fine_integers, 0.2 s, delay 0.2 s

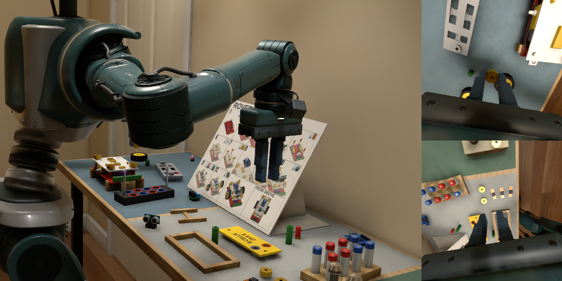R 279 -420 220, 0 0 -100, -100 -10 0, 19. L 370 445 94, 1 0 -100, -99 12 -1, 23. Base. Camera -278 -1185 471, 49 85 -20, 87 -49 5
27943,-42019,22046,-23238,21093,22,1947,37030,44496,9386,-20800,23427,-63,2331,0,0,0

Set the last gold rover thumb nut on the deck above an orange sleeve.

27941,-42028,22041,-23238,21091,18,1947,30948,40900,9309,-27488,15302,-19,0,-14,12,1
